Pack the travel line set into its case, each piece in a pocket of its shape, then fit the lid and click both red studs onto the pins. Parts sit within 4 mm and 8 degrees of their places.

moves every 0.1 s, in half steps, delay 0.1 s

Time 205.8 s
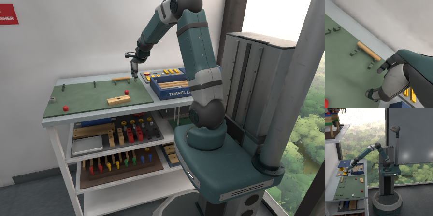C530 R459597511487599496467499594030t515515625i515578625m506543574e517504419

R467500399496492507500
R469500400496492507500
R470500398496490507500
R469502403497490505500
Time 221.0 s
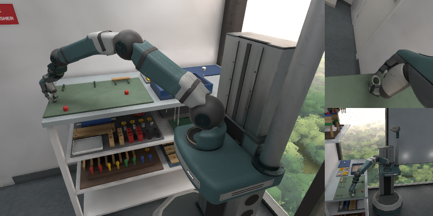C530 R365606465500600500410500543013t515527624i516566626m506543574e471534419

Ri500497499
Rt501506498i501493497m500500498
Rt501510497i502491496m500500497
Ri501491497m500500497
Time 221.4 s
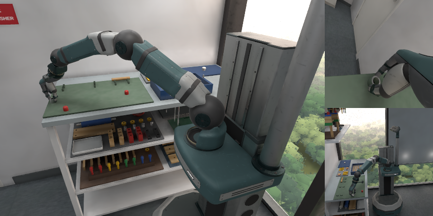C530 R365606465500600500410500543011t515527624i515563625m506543574e471534419

Rt501510498m500500497
Rm500500497
Rm500500497
R500496500
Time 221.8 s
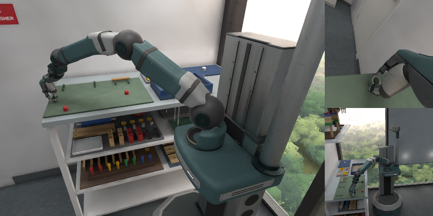C530 R365607465500600500410500543011t515528624i515563625m507543570e471534419

R500486500t500510498m500500497
R500474500
R500464500m500500497
R500462500
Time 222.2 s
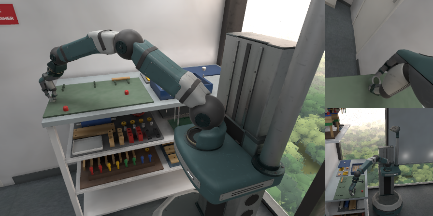C530 R365604465500600500410500543010t515528624i515563625m507543566e471533418

R501476498m500501498
hold
hold
hold
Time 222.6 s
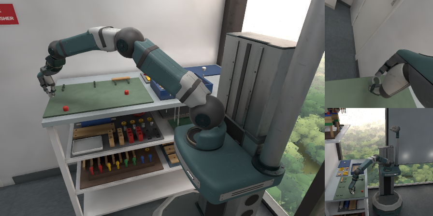C530 R365598465500600500410500543011t515528624i515563625m507544564e472532418

R523488519500504500500
R547478542500510500500
R567482559500514500500
R578492568500516500500
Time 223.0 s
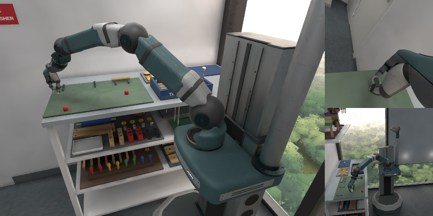C530 R372595471500600500412500547011t515528624i515563625m507544564e475529419

R583498571499516497500
R583498571499516497500
R582500573500516500500
R583500574500516500500
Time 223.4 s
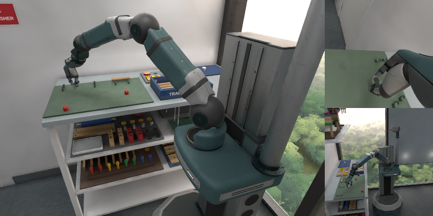C530 R389595486500600499418500558011t515528624i515563625m507544564e484522423

R584500572500518500500
R584500572500518500500
R586500573501518498500
R587498576499518497500
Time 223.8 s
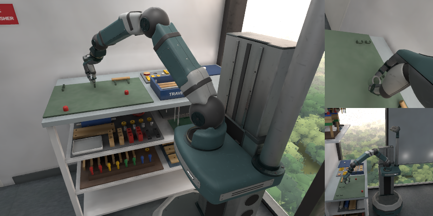C530 R407595501500600500427500568011t515528624i515563625m507544564e492518426

R585500575499518497500
R583500574500518500500
R584500572500518500500
R586500573501518498500
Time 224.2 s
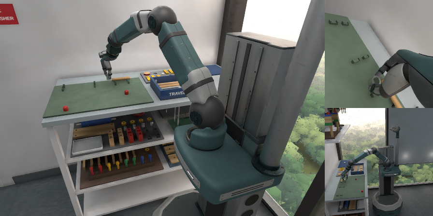C530 R425595517500600499437501578011t515528624i515563625m507544564e499517431

R586500573501518498500
R584500572500518500500
R584498572500518500500
R584498572501516498500
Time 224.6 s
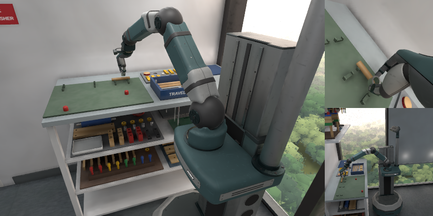C530 R443595533500600499448501586011t515528624i515563625m507544564e504518437

R587500572501516498500
R587500572500518500500
R584500572500518500500
R584500572500516500500
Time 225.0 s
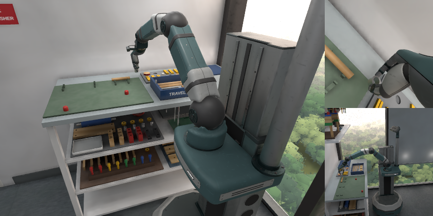C530 R461595548501600499460502592011t515528624i515563625m507544564e509522444

R584502572501516498500
R586502571501516498500
R582508568500514500500
R573516560500512500500
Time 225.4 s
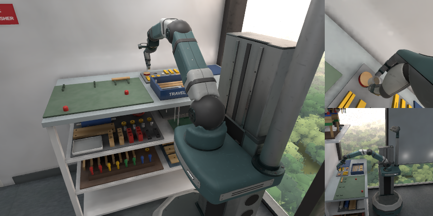C530 R479595564501600498471502596011t515528624i515563625m507544564e515529453

R546530539502508501500
R519540515
R506536502
R502526501
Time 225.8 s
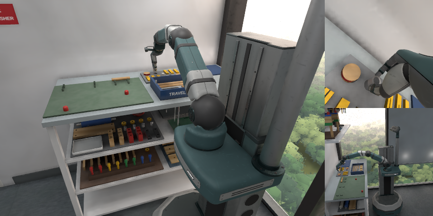C530 R487602571501600499476502597011t515528624i515563625m507544564e518537459

R502514501500500500500
hold
hold
hold
R501502498
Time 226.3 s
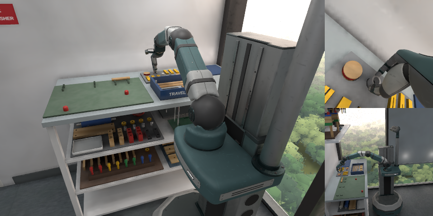C530 R487605571501600499476501597011t515528624i515563625m507544564e518538459

R499506497
R499510497
R498514499
R500510500
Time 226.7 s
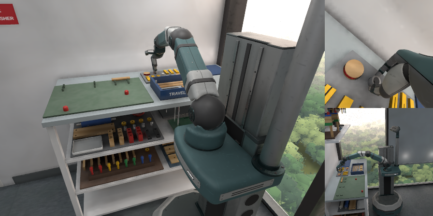C530 R487607570501600499476501597011t515528624i515563625m507544564e518537459

hold
hold
hold
hold
Rt501505499i501496499
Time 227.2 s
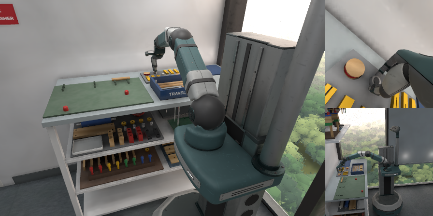C530 R487608570501600499476501597011t515528624i515563625m507544564e518538460

Rt501500500i500499500
Rt500498500i500502500
Rt500496500i500503500
Ri500503500
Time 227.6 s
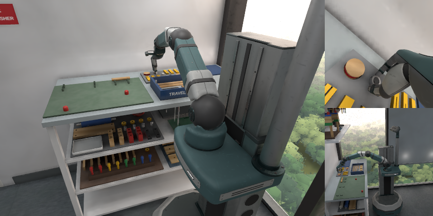C530 R487607570501600499476501597014t515526624i515565625m507544564e518538460

Rm500500501
Ri500502500m500499505
Ri500502500m500499507
R500492500m500499507
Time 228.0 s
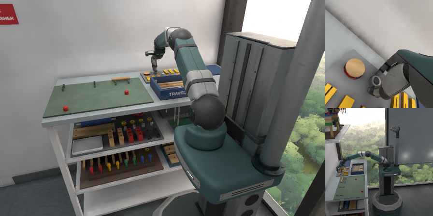C530 R487608570501600499476501597017t515524624i515568625m507544567e518538460

R500480500m500500505
R500468500
R500458500m499500502
R500464500
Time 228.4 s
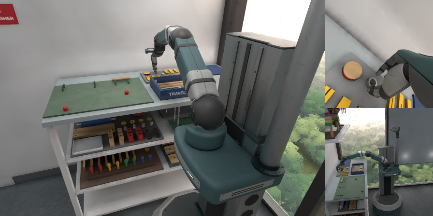C530 R487603571501600499476501597018t515524624i515570625m507543573e518537459

R501482498
Rm500501501
hold
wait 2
R471492482499500502500
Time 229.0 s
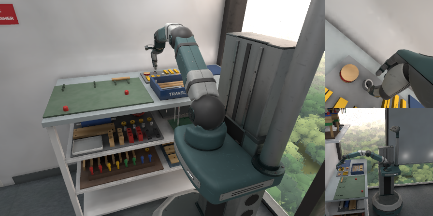C530 R487599570501600499476501597018t515524624i515570625m506544574e518536458

R444486462498498506500t500504499i500496499m500500499
R424488448500498507500t500503500i500498500m500499500
R417494440499498509500t500503500i500497500m500500499
R411498439498498511500t501506499i501495499m500500498
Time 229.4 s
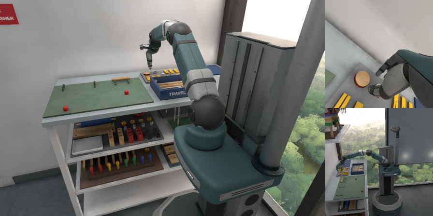C530 R477597563497600498475501597014t515526624i515568625m506543574e515530454

R409500438498496511500t500501500i500499500m500501500
R409500438498496511500t500504499i500496499m500500499
R407500437496496510500t499497501i499502501m500500502
R409502438496496510500
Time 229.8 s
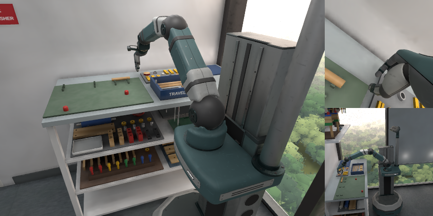C530 R457597550490599497473500596010t516529624i516565625m506544573e509524446

R413504443496496510500
R430508453497496508500i500501500
R450512466
R474508481
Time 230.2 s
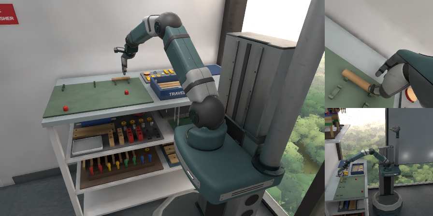C530 R440598538484598495470500595013t515527624i515567625m506543574e504522441

R490502494499500502500
R497500498
hold
R500502500
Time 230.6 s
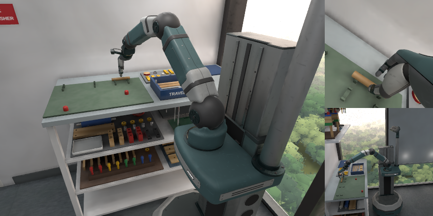C530 R436599536482598494470500595014t515526624i515567625m506543574e502522440

R500516500
R500532500
R498536499
R500528500
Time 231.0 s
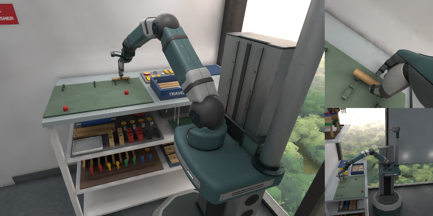C530 R436604536482598494470501595014t515526624i515567625m506543574e502523441

R500514500
R502504501
hold
Rt500506500i500495500
hold
